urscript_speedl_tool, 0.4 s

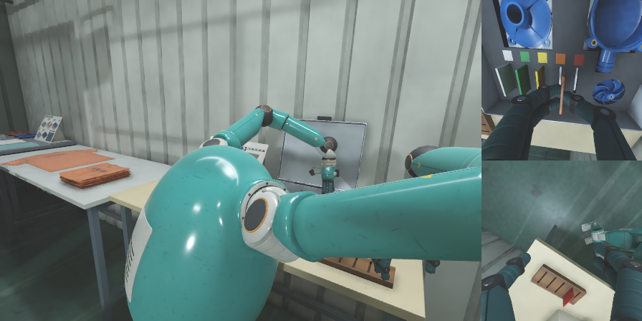R 364 358 478, 0 100 0, -99 0 -11, 96, tips 0 -57 146, 12 56 147, -12 56 147. L 385 427 1015, 7 99 -14, 54 8 84, 0, tips 0 8 145, 12 -7 146, -12 -7 146. Base. Camera 511, 0 25 97, 100 -1 0

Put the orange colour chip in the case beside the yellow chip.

speedl(in_tool([0.000, 0.000, 0.000, 0.00, 0.00, 0.00]), a=5) # right
rq_move(60) # right
set_thumb([0.000, 0.000, 0.000]) # right
set_index([0.000, 0.000, 0.000]) # right
set_middle([0.000, 0.000, 0.000]) # right
speedl(in_tool([0.002, 0.001, 0.014, 0.00, 0.00, 0.00]), a=5) # left
rq_move(255) # left
set_thumb([0.000, 0.000, 0.000]) # left
set_index([0.000, 0.000, 0.000]) # left
set_middle([0.000, 0.000, 0.000]) # left
set_base([0.000, 0.000, 0.000])
